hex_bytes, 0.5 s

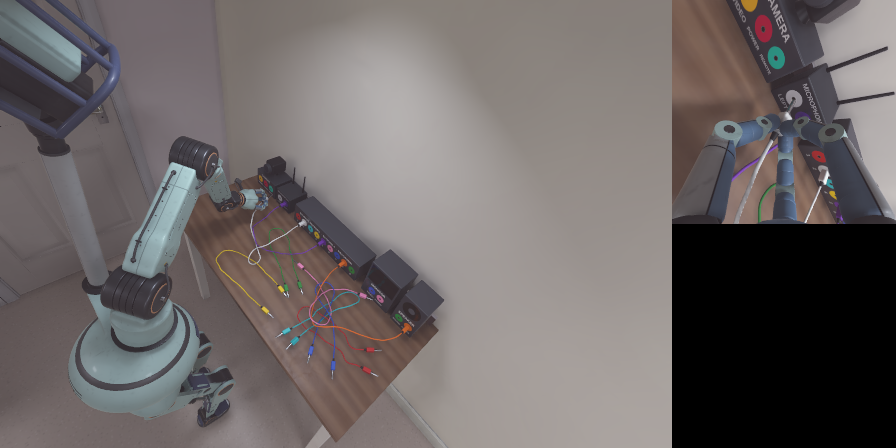R -155 999 1040, 53 52 67, 84 -43 -33, 5, tips 0 -13 146, 3 2 141, -11 9 147. Base. Camera 1889, 13 72 68, 98 -18 0

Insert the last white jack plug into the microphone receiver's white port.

7837D19C663179E8D9FFF8007E880C8228178227DA80E81A800800800
